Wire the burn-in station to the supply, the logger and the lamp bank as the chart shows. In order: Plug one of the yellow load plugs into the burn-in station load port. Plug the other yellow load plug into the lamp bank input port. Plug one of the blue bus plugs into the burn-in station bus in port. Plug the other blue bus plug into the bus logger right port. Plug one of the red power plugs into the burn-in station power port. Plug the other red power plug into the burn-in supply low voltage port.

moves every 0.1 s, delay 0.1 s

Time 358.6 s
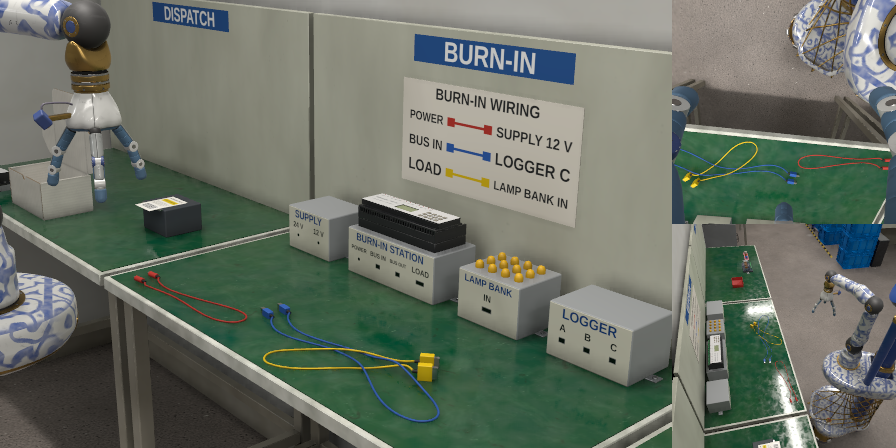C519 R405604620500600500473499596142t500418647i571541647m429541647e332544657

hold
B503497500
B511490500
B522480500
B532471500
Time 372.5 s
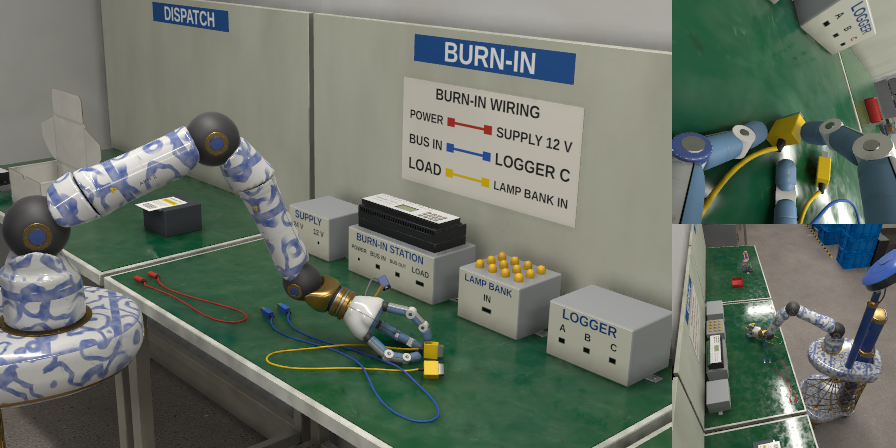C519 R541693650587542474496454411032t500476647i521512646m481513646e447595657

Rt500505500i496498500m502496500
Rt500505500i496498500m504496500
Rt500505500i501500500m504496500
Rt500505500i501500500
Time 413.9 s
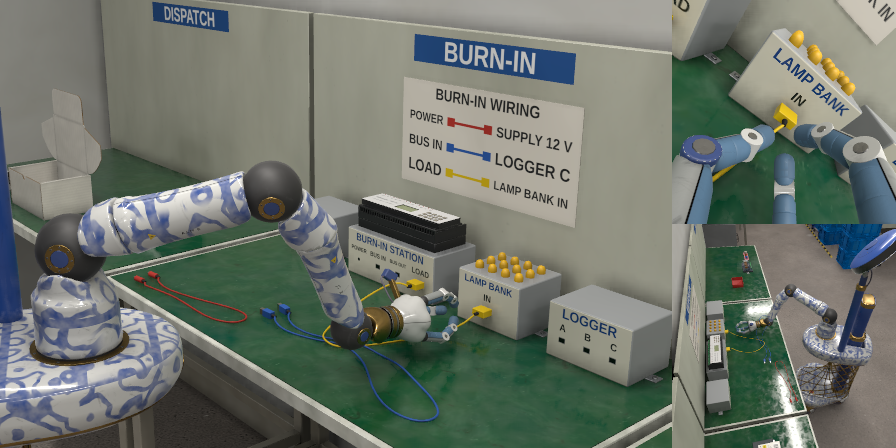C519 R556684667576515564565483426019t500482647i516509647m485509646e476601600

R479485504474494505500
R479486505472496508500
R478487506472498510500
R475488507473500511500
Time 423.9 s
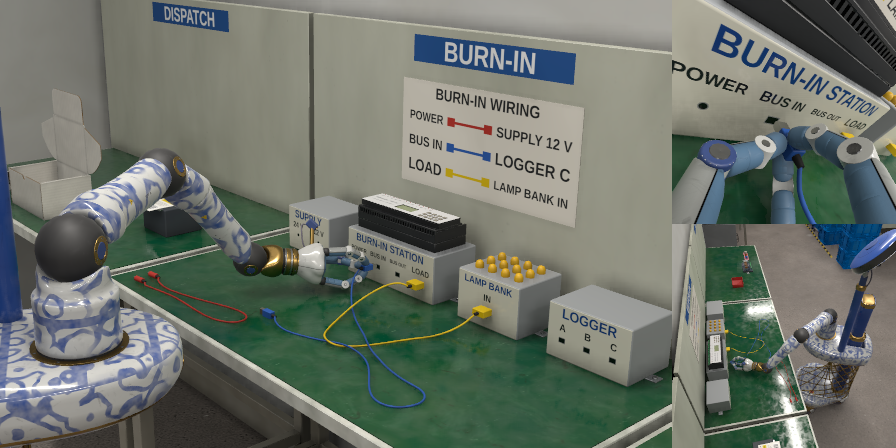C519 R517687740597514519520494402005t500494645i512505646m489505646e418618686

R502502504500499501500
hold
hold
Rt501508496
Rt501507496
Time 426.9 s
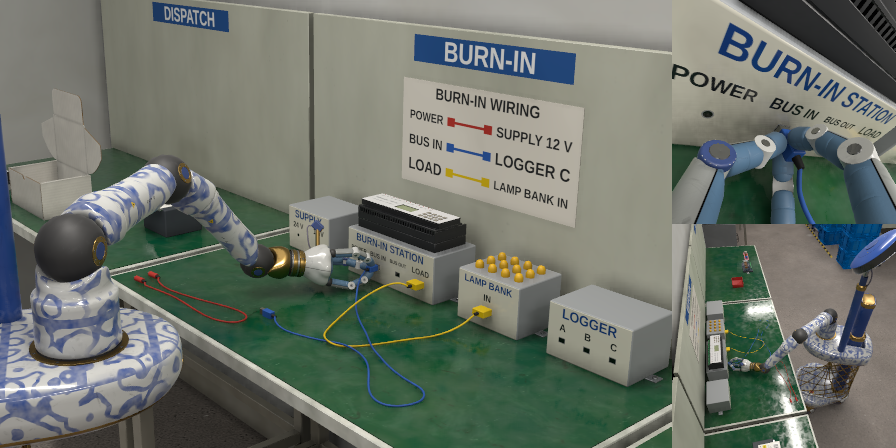C519 R520688742596515522523494403005t500494645i512506646m489505646e421621686

R508500504t501505498
R509500505t501504498m525493484
R509500506501499500500t500511493i480488488m520489487
R510500505
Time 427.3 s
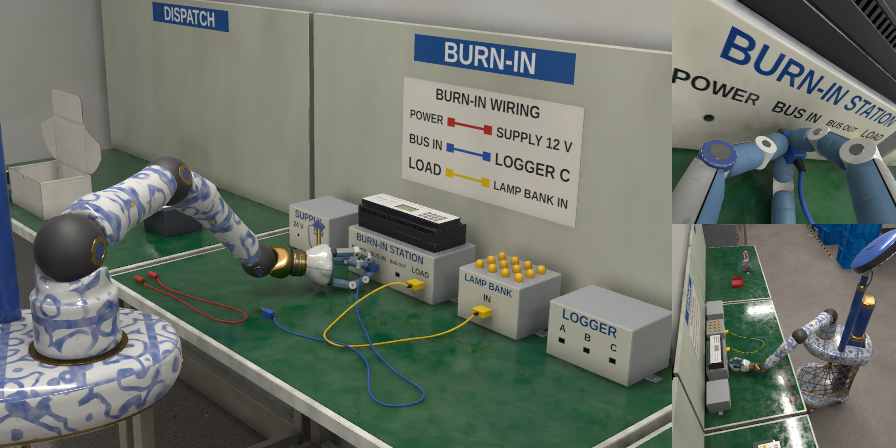C519 R521688743596515523524494403004t500495644i511507645m488505646e422622685

R509500504500499500500
R509500503t500508495i480491488
Ri481491488
hold
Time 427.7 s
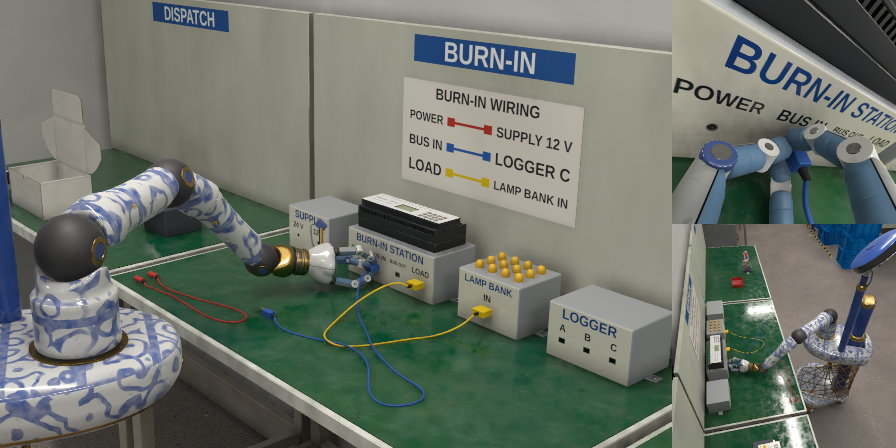C519 R522688745596515524525494403001t500499641i511504644m488503645e423623685

hold
R503500501
R499500500
hold
R500499499
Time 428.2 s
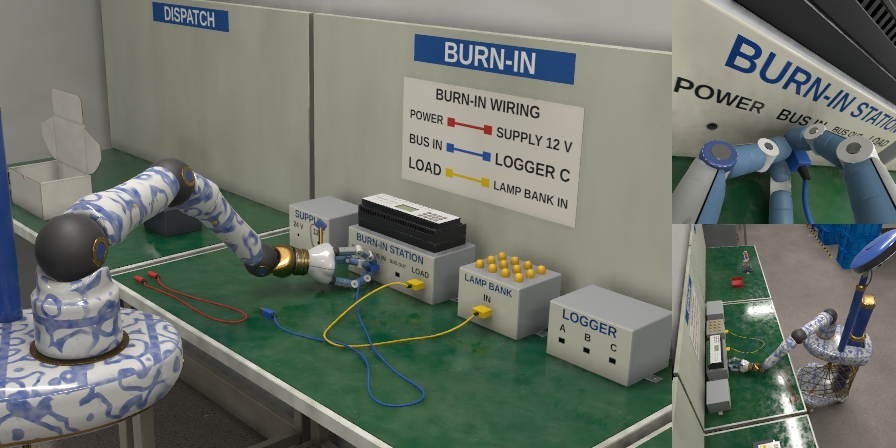C519 R522688745596515524525494403001t500498641i511504644m488503645e423622685

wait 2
Rt500506497i485494492m516494491
R500499500t500502499i495498498m506498498
Rt500499500i501500500m499500500
Rt500499500i501500500m499500500
Rt500498500i501501499m499501499
Rt500497500i502501500m499501499
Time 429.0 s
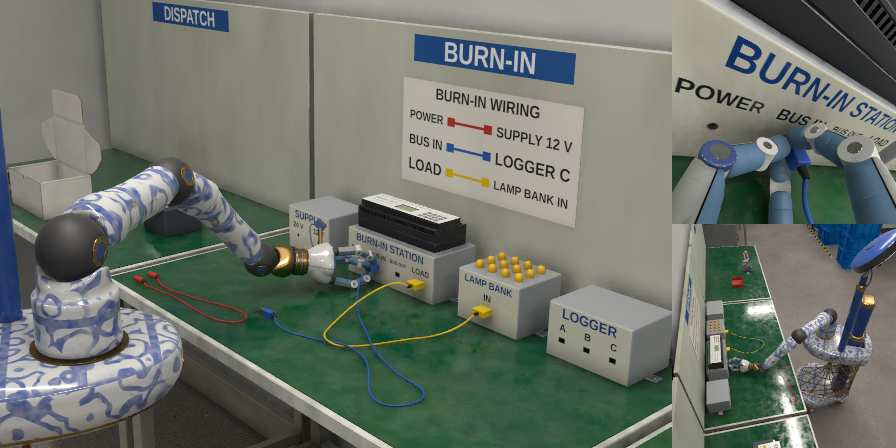C519 R521688745596515524525494403005t500497642i512504645m485504646e422622685

Rt500491501i505504500m496504499
Rt500487503i505505501m495506500
Rt500488503i504504501m494508500
Rt500488504i502503501m494509500
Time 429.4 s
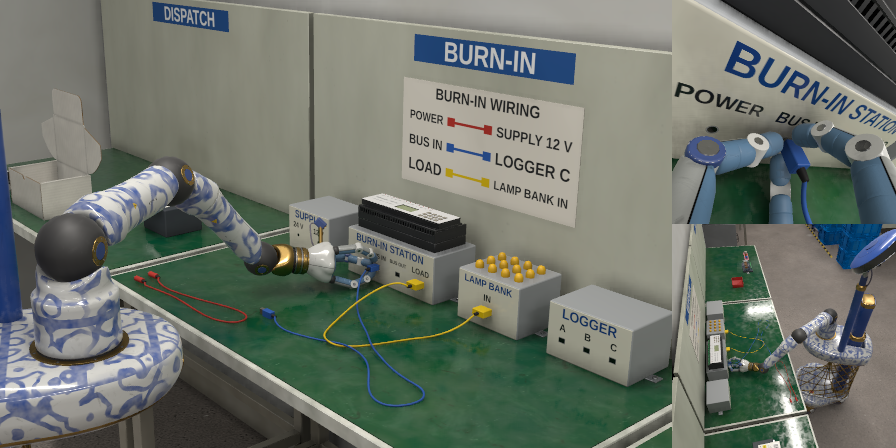C519 R521687745596515524525494403015t500490642i517508645m483506646e422622685

Rt500487505i501502501
R501503500500500500500t500485506m494507501
R501503500499500501500t500484506
R501503501498500503500t500482507
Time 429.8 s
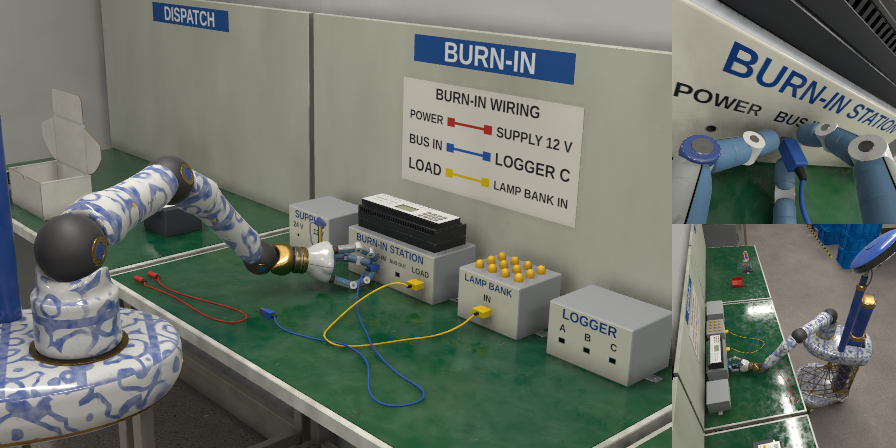C519 R521687745596515524525494403020t500487643i518510646m482511645e422621685

R501502502497499503500t500482507
R502502502496499504500t500481507m495501501
R502501502496499504500t500480506m497500501
R500501500498497503500t500479506m498498501
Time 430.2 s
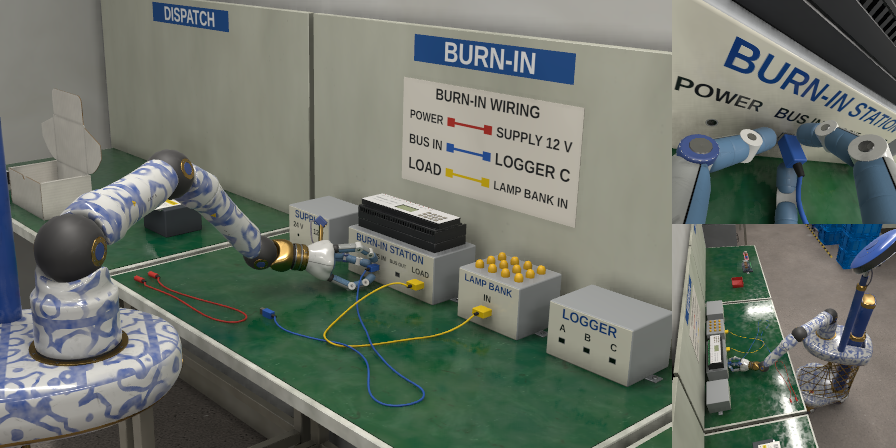C519 R521687744595522523526491404027t500484644i518510646m477516647e423618685

R498501498499493502500t500479506m503496500
R495501495500490502500t500481506m505496499
R493500492500489503500
R492500490501488503500t500492503m503498500
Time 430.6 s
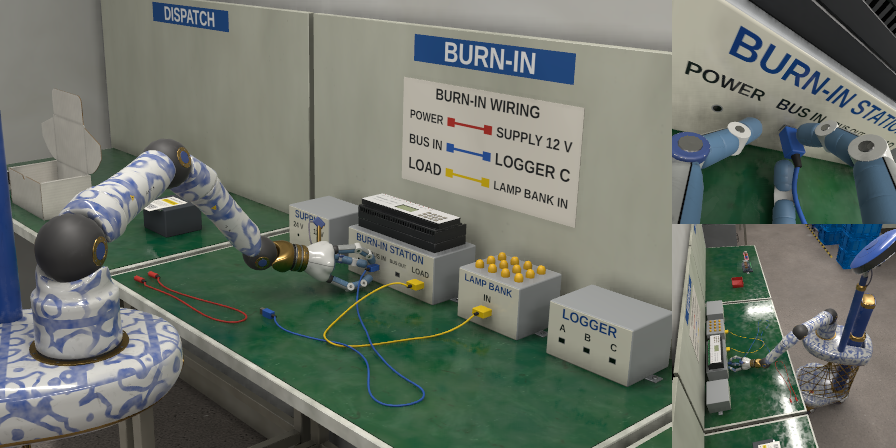C519 R519688742591525533536491407036t500467650i518510646m479512647e421613684

R491500489501488503500t500508498
R492501490500488501500t500514496e504486495
R494501491498488499500t500514496
R498502493496488495500
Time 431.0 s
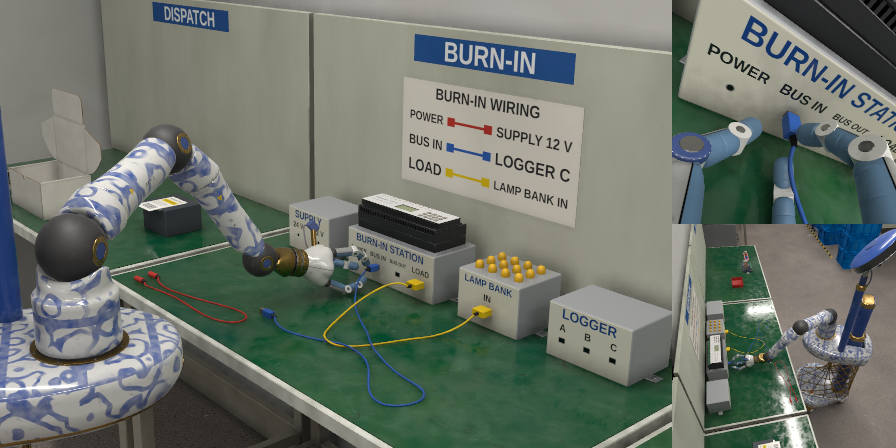C519 R516688739584527547550493414032t500471649i518510646m481511647e422605682

R502502494494488491500
R505502495492488489500m501500499
R505502495492488489500
R503501497495492493500
